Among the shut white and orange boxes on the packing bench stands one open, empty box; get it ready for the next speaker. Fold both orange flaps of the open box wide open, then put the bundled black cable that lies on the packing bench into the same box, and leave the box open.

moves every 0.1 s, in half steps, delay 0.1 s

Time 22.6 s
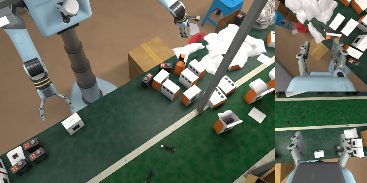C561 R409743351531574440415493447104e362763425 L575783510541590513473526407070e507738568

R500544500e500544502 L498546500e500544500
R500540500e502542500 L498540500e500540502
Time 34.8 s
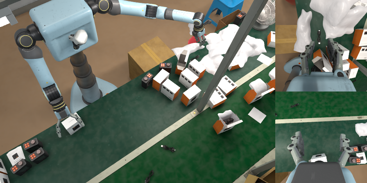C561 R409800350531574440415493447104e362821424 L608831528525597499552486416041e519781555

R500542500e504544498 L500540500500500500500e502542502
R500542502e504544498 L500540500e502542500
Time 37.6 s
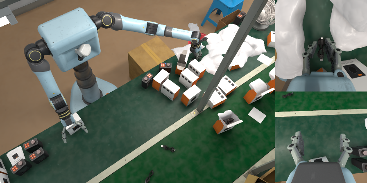C561 R409825351531574440415493447104e363848421 L612871527525597499552486415022e521811547

hold
L500506502500500502500
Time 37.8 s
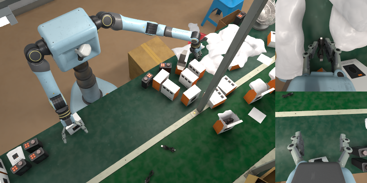C561 R409825351531574440415493447104e363848421 L612871527525597499551486415022e520811547

hold
hold
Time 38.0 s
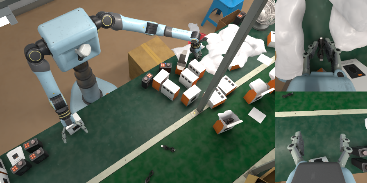C561 R409825351531574440415493447104e363848421 L612871527525597499551486415022e521811547

L494484502
L492456502500500498500
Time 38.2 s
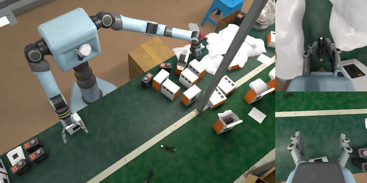C561 R409825351531574440415493447104e363848421 L612871527525597499551486415022e521811547

L500424494505496486500
L512400488511494474500
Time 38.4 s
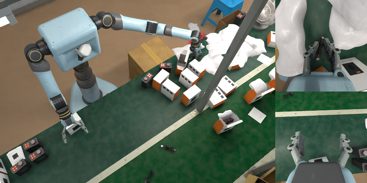C561 R409825351531574440415493447104e363848421 L611868527525597499551486415016e520811550

L515392483513492468500
L509394480513490467500
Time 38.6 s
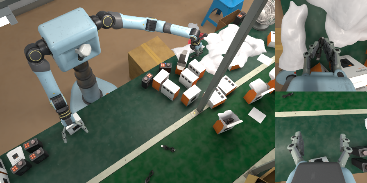C561 R409824351531574440415493447104e363848421 L612857526534594504552484416016e520809555

L499398480513490465500
L491404480513492465500
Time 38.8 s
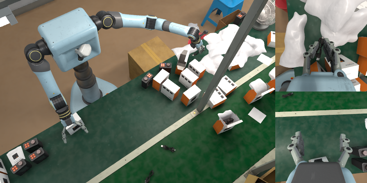C561 R409825350531574440415493447104e363848421 L613847524545589509553482417016e519807558

L483410477513492467500
L473414475511490466500
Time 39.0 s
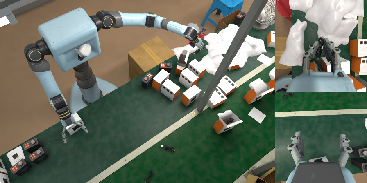C561 R409825351531574440415493447104e363848421 L613837522556582515553479418016e519805562

L465420475511490464500
L455426476511490464500
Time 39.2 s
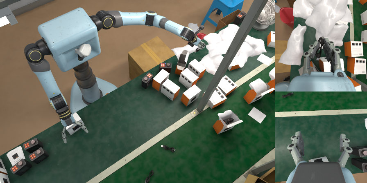C561 R409825351531574440415493447104e363848421 L610828520564574521553476419016e519803563

L447434476511490464500
L441442474509488464500
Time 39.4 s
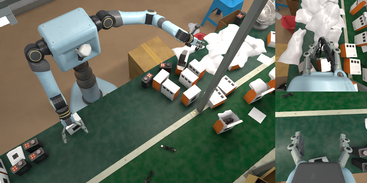C561 R409825351531574440415493447104e363848421 L606820517573564526553473420016e518803565

L431454473507486464500
L423462475507486466500
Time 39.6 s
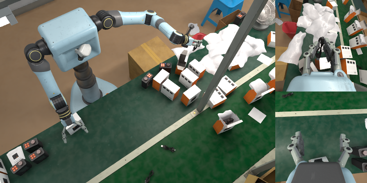C561 R409825351531574440415493447104e363848421 L600814515579553530552468420016e518805565

L415480475505484466500
L409500476501480466500
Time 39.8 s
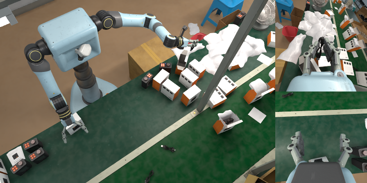C561 R409825351531574440415493447104e363848421 L592810512584542535551464422016e516811562

L409530480495478470500
L414554487491476474500
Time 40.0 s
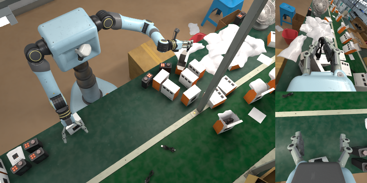C561 R409825351531574440415493447104e363848421 L583809509586532540551457425016e512823556

L432574495487478481500
L452580500484480489500
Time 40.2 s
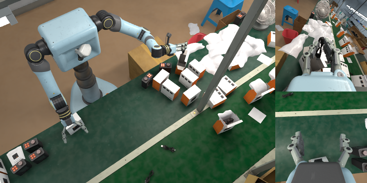C561 R409825351531574440415493447104e363848421 L574814508585525546552450431016e504835550

L474566503486484495500
L488546502492490498500
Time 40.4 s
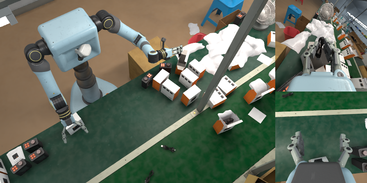C561 R409825351531574440415493447104e363848421 L568822508583524551555444438016e497842546

L496522502496496500500
hold
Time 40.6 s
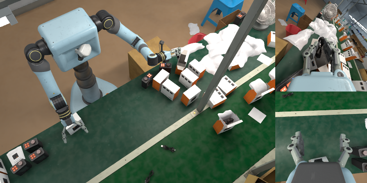C561 R409825351531574440415493447104e363848421 L567827508581525554556441442016e493845545

hold
hold
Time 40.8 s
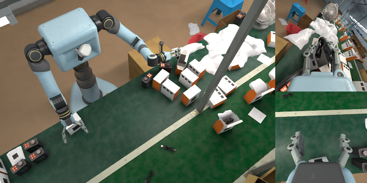C561 R409825351531574440415493447104e363848421 L567828508580525554557441443016e493845545

L516498493498496490500
L531498485499492480500
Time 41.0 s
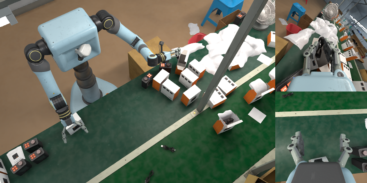C561 R409825351531574440415493447104e363848421 L567828508580525554557440443016e493845545

L531516483499494484500
L521534485
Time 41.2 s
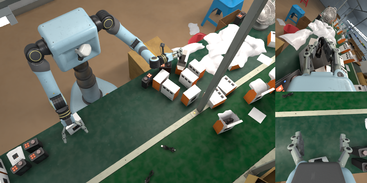C561 R409825351531574440415493447104e363848421 L571828506580519557554436446016e493846541

L516542489
L514542489
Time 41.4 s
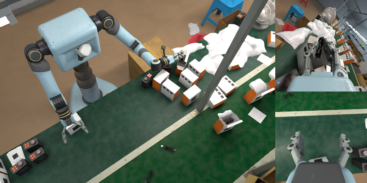C561 R409825351531574440415493447104e363848421 L573833505580518557553435446016e491848539

L512534490
L508524492
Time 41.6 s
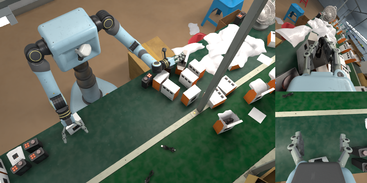C561 R409825351531574440415493447104e363848421 L574837504580518557553435446016e490849537

hold
hold
